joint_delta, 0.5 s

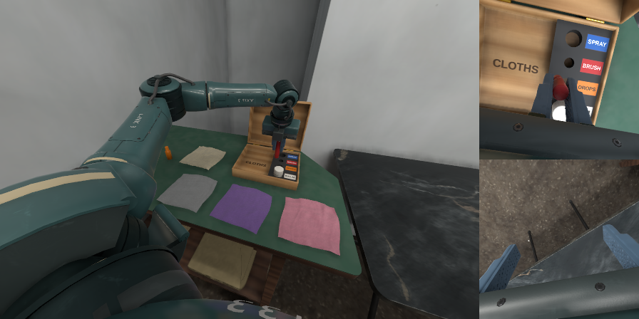R joints -10 117 19 106 118 -89 23, 378 -401 181, 0 0 -100, 0 100 0, 110. L joints 108 46 -106 88 -93 79 61, 571 286 105, 29 11 -95, 34 -94 0, 16. Torso joints 267. Base. Head 41 35. Camera 95 58 412, 61 54 -58, 66 -75 0

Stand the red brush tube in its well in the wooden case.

L479463503437501487476496 B500500500
